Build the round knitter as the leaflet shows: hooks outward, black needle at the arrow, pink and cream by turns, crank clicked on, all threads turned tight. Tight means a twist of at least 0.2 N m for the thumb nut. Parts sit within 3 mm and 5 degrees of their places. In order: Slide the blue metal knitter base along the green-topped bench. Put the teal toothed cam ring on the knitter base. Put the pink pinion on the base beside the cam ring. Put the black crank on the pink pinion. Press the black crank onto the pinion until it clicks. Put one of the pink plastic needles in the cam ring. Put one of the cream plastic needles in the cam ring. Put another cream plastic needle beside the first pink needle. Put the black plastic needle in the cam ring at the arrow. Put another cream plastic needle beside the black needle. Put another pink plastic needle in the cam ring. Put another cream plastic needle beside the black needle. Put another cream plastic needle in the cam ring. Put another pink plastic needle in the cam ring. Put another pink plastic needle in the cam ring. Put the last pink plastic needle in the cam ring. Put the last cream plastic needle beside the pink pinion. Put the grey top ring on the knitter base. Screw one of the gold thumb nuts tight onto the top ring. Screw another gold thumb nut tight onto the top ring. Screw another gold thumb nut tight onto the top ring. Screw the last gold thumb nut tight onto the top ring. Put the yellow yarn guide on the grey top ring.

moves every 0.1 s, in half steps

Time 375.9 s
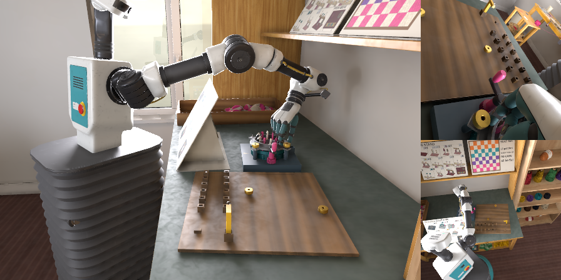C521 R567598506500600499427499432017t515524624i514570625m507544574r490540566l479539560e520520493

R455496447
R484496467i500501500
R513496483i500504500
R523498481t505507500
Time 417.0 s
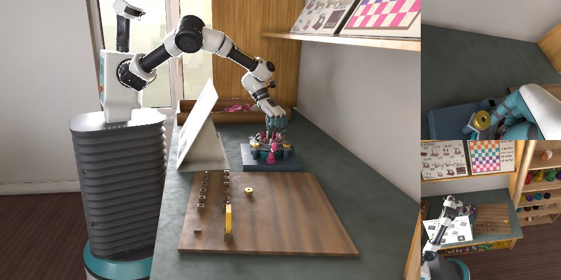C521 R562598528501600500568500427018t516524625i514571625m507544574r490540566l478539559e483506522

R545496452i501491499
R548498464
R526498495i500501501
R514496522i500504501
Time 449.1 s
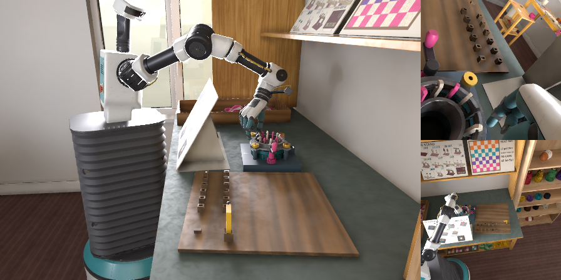C521 R542599525500600501426500433015t516526624i515569625m507544574r490540566l479539560e491513529

R534494553
R502496534t501502499
R476498519t497496501
R469496524t496494501i498494499
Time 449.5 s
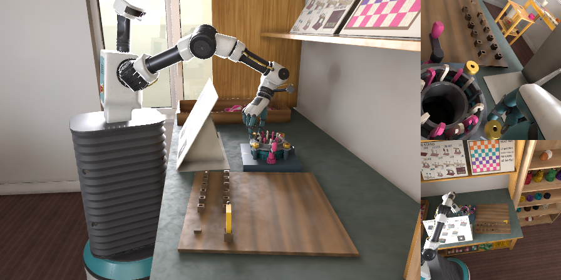C521 R543599531500600500426500432017t517528624i516576626m507544574r490540566l479539560e494513536

R479496531i499492499
R487496530i499490499
R480498504i500489499
R469498479i501489498
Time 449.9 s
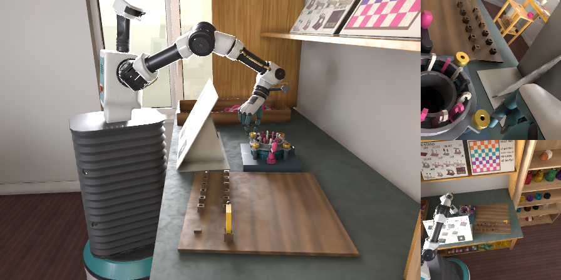C521 R540598535500600500426500432017t515524624i514569625m507544574r490540566l479539560e493511537

R470498471
Ri501500500
R493494499i500504501
Ri500505501
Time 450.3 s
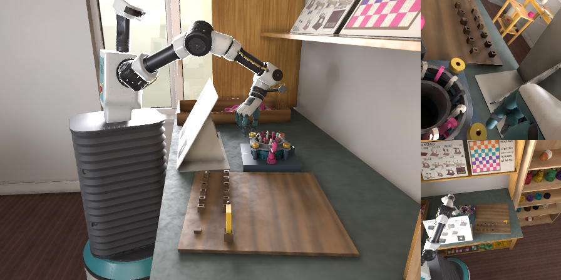C521 R537599531500600500426500432016t515524624i515567625m507544574r490540566l479539560e490510531

R497496503
hold
R495496498
R486496487
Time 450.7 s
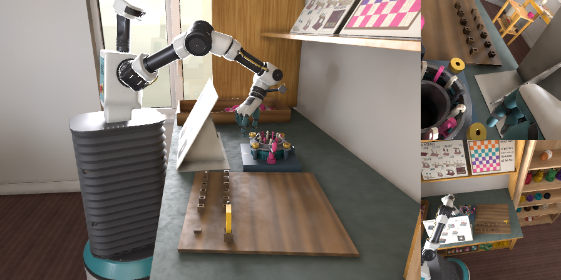C521 R537598531500600500426500432017t515524624i515569625m507544574r490540566l479539560e490510531

R477496477
R489496479
R507496486
R520496485t503505500
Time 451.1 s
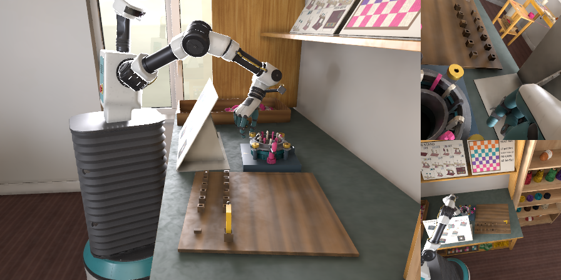C521 R536598528500600501426500432022t509520624i515569625m507544574r490540566l479539560e489510528

R524496479t506506500
R516496471t509507500
R512498473t511511499
R527498508t509514498
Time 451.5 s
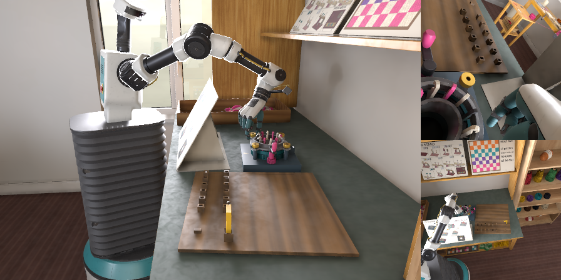C521 R540599524500600501426500432021t517520625i515569625m507544574r490540566l479539560e490512528

R545496544t504513498
R533494551t504508498
R504496533t501502500
R478498520t497496501
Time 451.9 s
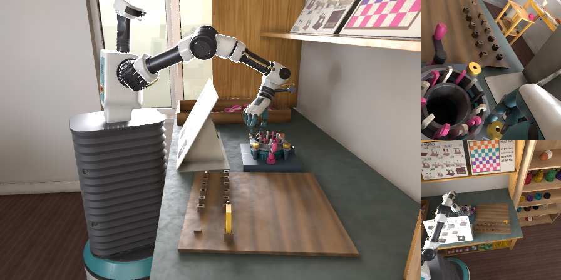C521 R545598530500600499426500432014t519530623i516574626m507544574r490540566l479539560e494513536

R472498525t496494501
R478496534i498493499
R484496529i499491499
R468496492i500489499
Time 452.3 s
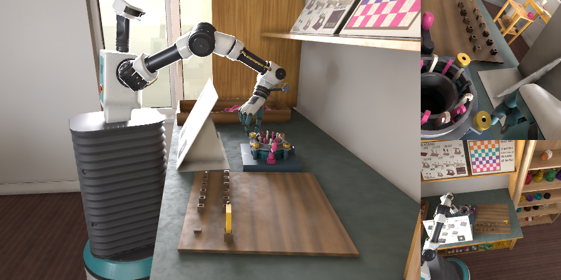C521 R541598535500600500426500432018t516525624i514572626m507544574r490540566l479539560e493511537

R450498454i500491499
R461498449t499499500i500496499
R493496473i500502500
R517496484i500504500
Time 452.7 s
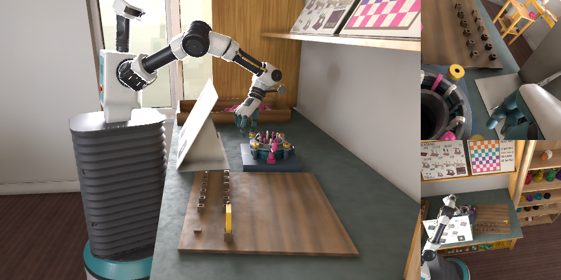C521 R536598528500600501427501432022t509518624i515567625m507544574r490540566l479539560e489510528

R523496482t506507500i500504501
R517498473t509508500
R511498476t510511500
R527496508t508514499
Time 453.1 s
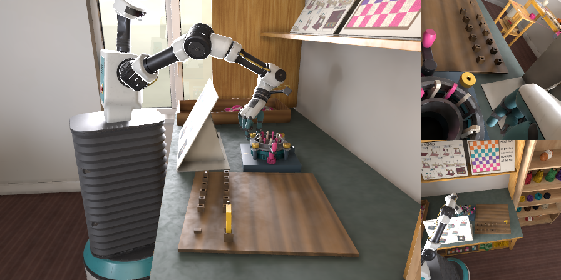C521 R540599524500600501426501432021t517521625i515570626m507544574r490540566l479539560e490512528

R545494544t504513499
R536496552t503508499
R504498535t501502500
R476498521t497496500
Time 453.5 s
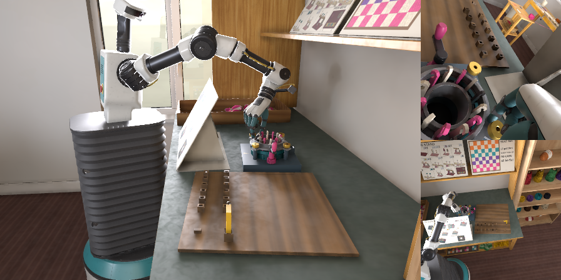C521 R545599530500600499426500432014t519530624i516575626m507544574r490540566l479539560e494514536

R469496524t497494501i499494499
R479496531t497494500i499492498
R486496528i499490498
R469496494i500490498
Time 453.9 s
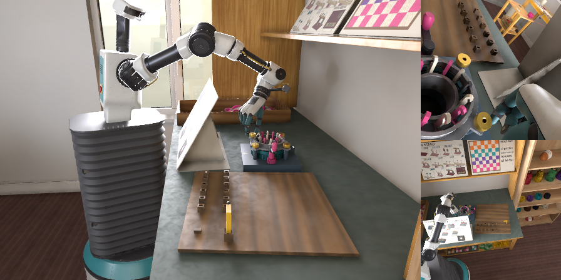C521 R541599535500600500426500432019t515524624i514572625m507544574r490540566l479539560e493511537

R449496457i501490499
R460498452
R493498473i500502501
R517496484t502505500i500504501
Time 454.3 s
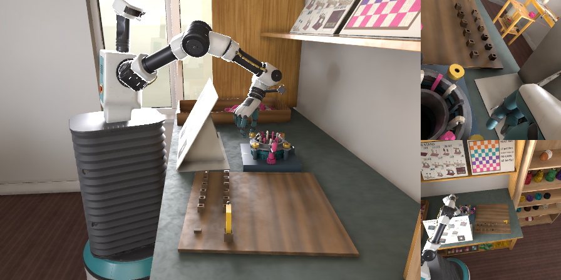C521 R536599528500600501426501432022t510518624i515567625m507544574r490540566l479539560e489510528

R523498482t505508500
R517498473t508509500i500502500
R511498476t510511500
R527496506t509514499
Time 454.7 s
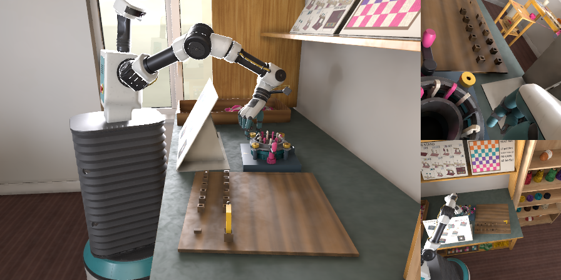C521 R540599524500600501426501432021t517520625i515569625m507544574r490540566l479539560e490512528

R545496544t505514498
R536496552t503509498
R504496535t502503499
R477496518t497496501
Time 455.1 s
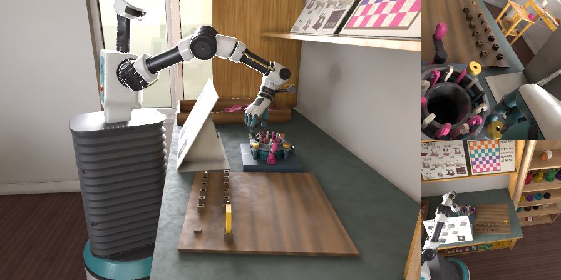C521 R545599530500600499426500432013t519531623i516574626m507544574r490540566l479539560e494514536

R469496524t496493501i499494499
R477496532i499493499
R484496529i499491499
R468496492i500490499
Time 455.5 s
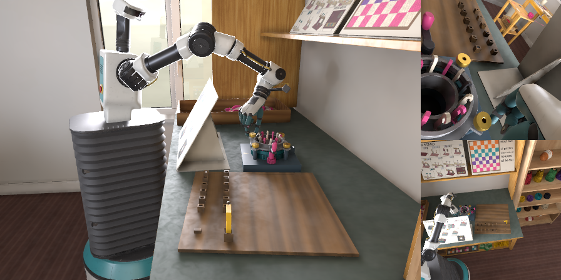C521 R541599535500600500426500432018t515525624i514572626m507544574r490540566l479539560e493511537

R449498457i501490499
R462498451i501496499
R493498473i500502500
R517496484i500504501
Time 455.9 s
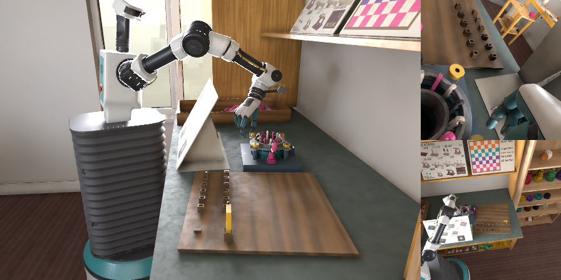C521 R536599528500600501427501432021t509519624i515567625m507544574r490540566l479539560e489510528

R523498482t506507500
R517498473t509508500
R511498476t511510500
R527496506t509513499
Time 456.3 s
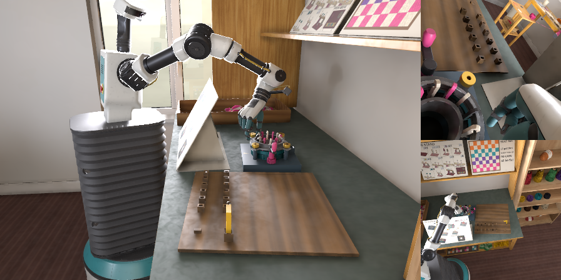C521 R540599524500600501426500432021t517520625i515570626m507544574r490540566l479539560e490512528

R545494544t504513498
R536494552t503508499
R504496535t502503499
R478498520t497497500
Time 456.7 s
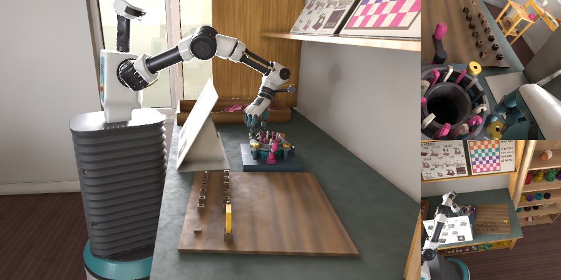C521 R545599530500600499426500432014t519530624i516574626m507544574r490540566l479539560e494514536

R471498524t496494501
R479496533i498493498
R488496532i499491498
R479496507i500490498
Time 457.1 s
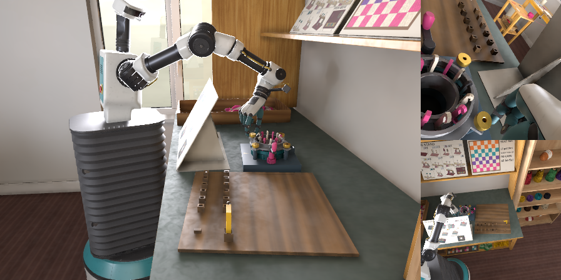C521 R541599534500600500426500432019t515525624i514575626m507544574r490540566l479539560e493511537

R467498479i501490499
R470498471i501493499
R483496486i500499500
Ri500503501
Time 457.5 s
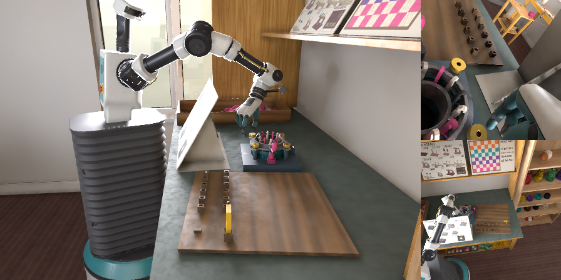C521 R537599531501600500426501432015t515524625i515565624m507544574r490540566l479539560e490510531

Ri500505501
hold
hold
hold
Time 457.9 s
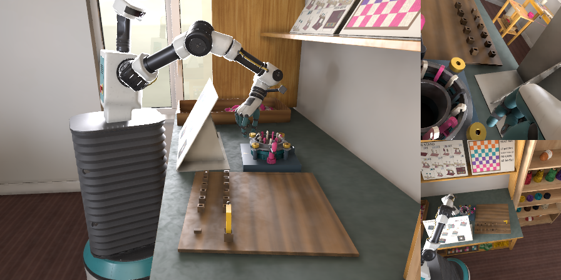C521 R537599531500600500426500432017t515524625i515570625m507544574r490540566l479539560e490510531

R495496498
hold
hold
hold
R487496490
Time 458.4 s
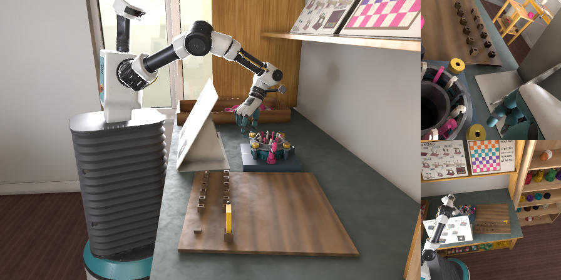C521 R537599531500600500426500432017t515524625i515570625m507544574r490540566l479539560e490510531

R479496481
R488496481
R507496486
R520496485t502505499
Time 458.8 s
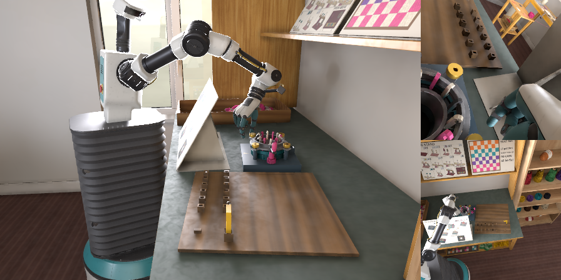C521 R535599528500600501426501432022t511520625i515570625m507544574r490540566l479539560e489510528

R523496477t505506499
R516498471t508506499
R512498473t510510499
R527496508t509513499
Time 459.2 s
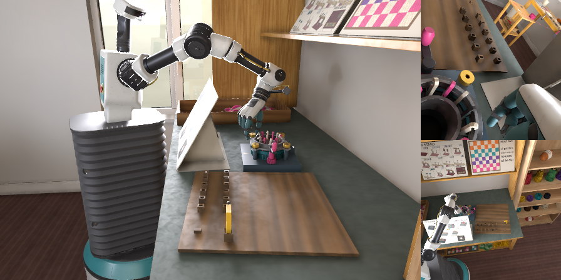C521 R539599524500600500426500432025t515517625i515570625m507544574r490540566l479539560e490512528

R545496544t505514499
R533494551
R503496532t500501500
R477496518t497496501
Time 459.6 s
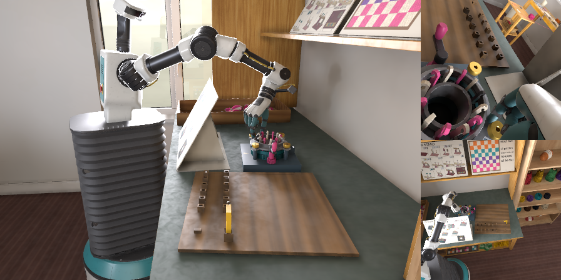C521 R545599530500600499426500432014t519530624i516575626m507544574r490540566l479539560e494514537

R469496524t496494501i499493499
R477496532
R488496532i498489499
R485496506500500500500i500489499
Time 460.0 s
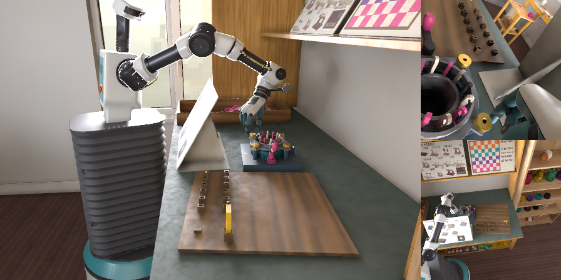C521 R541598535500600500426500432019t516524625i514574626m507544574r490540566l479539560e493511537

R476498480500498500500i501489499
R484498463500488500500i501493499
R501498467500474500500i500497499
R510496483500452500500i500502500
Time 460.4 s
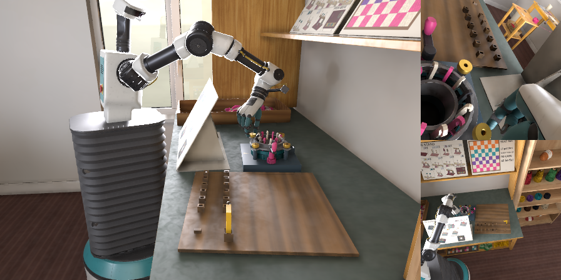C521 R539599530500600500432500427015t515524625i515565625m507544574r490540566l479539560e491510532

R505496496500436500500i500503500
R499494503500436500500i500504500
R496494502500448500500i500503500
R496496502499470498500
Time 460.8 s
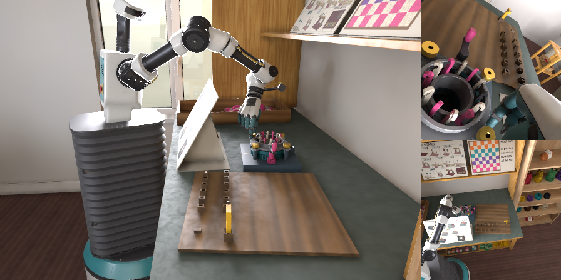C521 R540599529500600500465500406017t515524625i515568625m507544574r490540566l479539560e488506530

hold
hold
R498496501500500500500
hold
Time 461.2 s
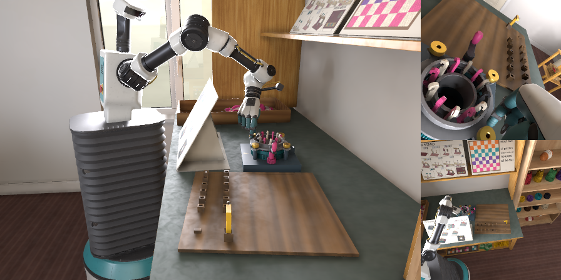C521 R540599529500600500470500404017t515524625i515569625m507544574r490540566l479539560e487505530

hold
R496496500t500507500i501490501
hold
Ri500493500
Rt500506498i500495498
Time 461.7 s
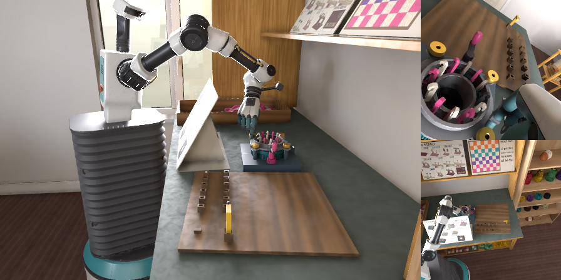C521 R540599529500600500470500404012t515527625i515564627m507544574r490540566l479539560e487505529

Rt500513496i501489496m500500498r500500498l500501498
Rt501519493i503482493m500500497r500500497l501500497
Rt501520494i503481493l501500497
Rt501520494i503480493m500500497r500500497l501500497
Rm500500497r500500497
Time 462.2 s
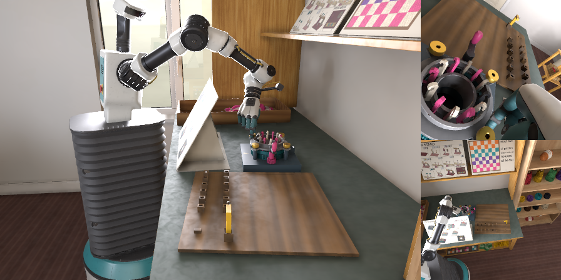C521 R540599529500600500470500405010t516528624i515563625m507544571r490540563l479539556e487505530

Rm500500497l500500498
Rm500500497r500500497l500500498
R497494503
Rm500500497r500501497l500501498
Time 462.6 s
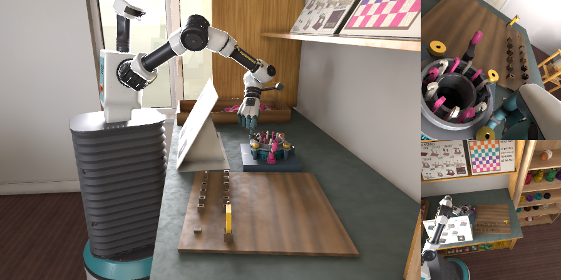C521 R540599529500600500470500405010t516528624i515563625m507544567r491540560l479539554e487505530

hold
Rm500500497l500501498
Rr499501499l500501499
hold
R498496501500508500500
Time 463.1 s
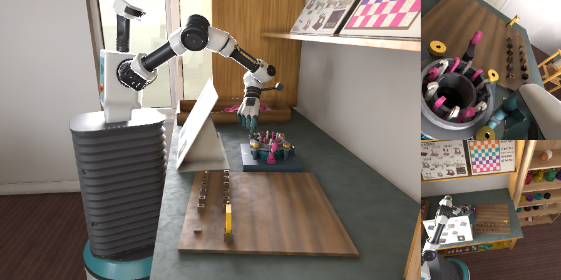C521 R540599529500600500470500405010t516529624i515564626m507544563r490541557l478541552e487505530

R498496501500520500500t500519494m499501499r500501499l500501499
R496496502500532500500
R496494502500536500500
R496494502500536500500
